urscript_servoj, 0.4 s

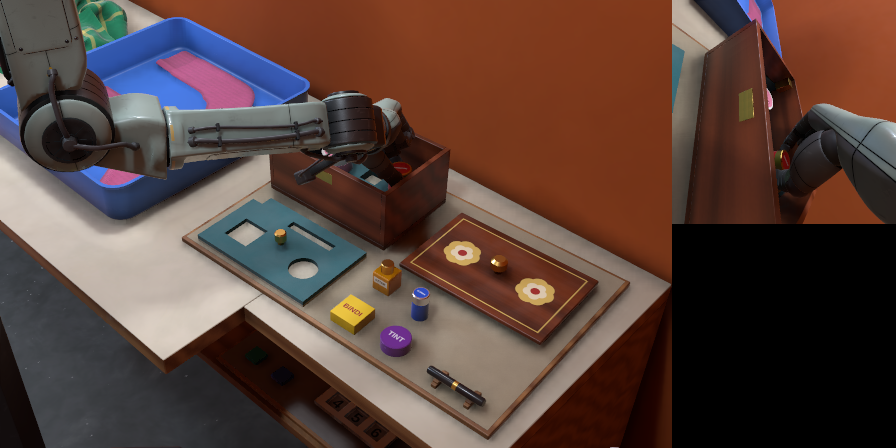R joints 13 -6 90 48 -54 -107, 553 22 76, 51 -10 -86, 40 91 14, 18, tips 21 30 148, 21 80 150, 8 54 76, -13 52 67. Torso joints 834. Camera -92 -892 891, 39 67 -64, 86 -51 0
servoj([0.2300, -0.1026, 1.5628, 0.8409, -0.9427, -1.8622])
rq_move(215)
set_thumb([0.021, 0.030, 0.148])
set_index([0.021, 0.080, 0.150])
set_middle([0.008, 0.054, 0.076])
set_ring([-0.013, 0.052, 0.067])
set_torso([0.834])

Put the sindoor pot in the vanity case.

servoj([0.2264, -0.0936, 1.5248, 0.8554, -0.9210, -1.8859])
rq_move(248)
set_thumb([0.021, 0.040, 0.146])
set_index([0.022, 0.071, 0.148])
set_middle([0.008, 0.053, 0.077])
set_ring([-0.013, 0.051, 0.068])
